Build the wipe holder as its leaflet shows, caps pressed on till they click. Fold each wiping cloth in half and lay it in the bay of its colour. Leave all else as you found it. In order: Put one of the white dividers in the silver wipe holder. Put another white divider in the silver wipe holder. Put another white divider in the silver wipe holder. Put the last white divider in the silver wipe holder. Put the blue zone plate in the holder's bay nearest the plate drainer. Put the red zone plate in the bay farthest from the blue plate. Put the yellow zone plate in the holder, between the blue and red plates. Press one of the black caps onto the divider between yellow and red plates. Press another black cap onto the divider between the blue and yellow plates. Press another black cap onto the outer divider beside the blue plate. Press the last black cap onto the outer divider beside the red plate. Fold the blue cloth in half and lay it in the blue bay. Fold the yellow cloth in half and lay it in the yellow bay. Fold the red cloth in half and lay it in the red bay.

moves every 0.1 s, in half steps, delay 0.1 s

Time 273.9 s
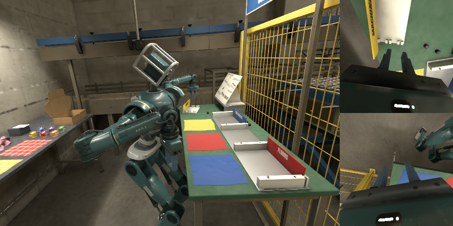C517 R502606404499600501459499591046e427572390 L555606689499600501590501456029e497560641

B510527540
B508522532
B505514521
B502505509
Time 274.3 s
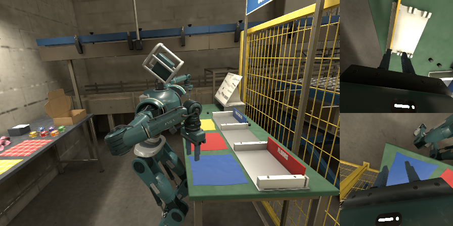C517 R523606417499600500449499586046e451572394 L544606706499600500594501467029e491560652

hold
hold
hold
hold
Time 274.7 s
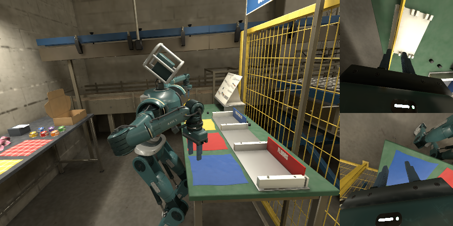C517 R524606417499600500449499586046e454572395 L543606707500600500595501467029e490560654

hold
hold
L500512506
L500524514
L501536521
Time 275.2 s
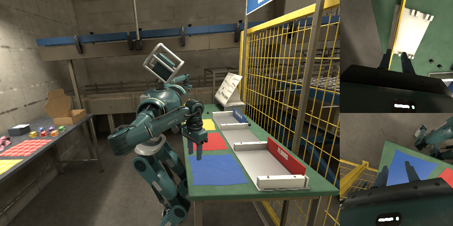C517 R524606417499600500449499586046e454572395 L543607707499600500595501467029e490560654

L500548525
L499554521
L500556514
L500556508
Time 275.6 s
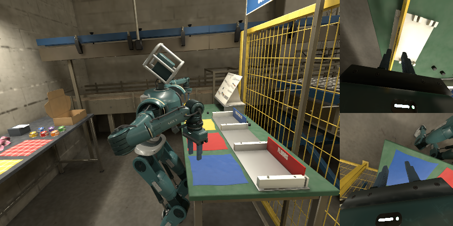C517 R524606417499600500449499586046e454572395 L543617712499600500595501467029e493564655

L500556503
L500546500499502499500
L501532499
L500516500
